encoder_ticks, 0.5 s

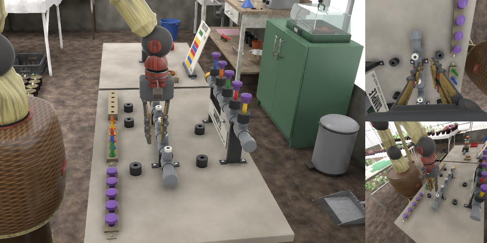R joints 9 4 33 105 0 37 -104, 497 -71 130, 0 0 -100, -100 -10 0, 26. Torso joints 249. Camera 504 -1079 697, 6 89 -46, 100 -5 4
2147,2098,2426,3248,2047,2468,864,26,249

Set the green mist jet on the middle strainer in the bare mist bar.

2087,1979,2477,3408,2048,2378,922,26,249
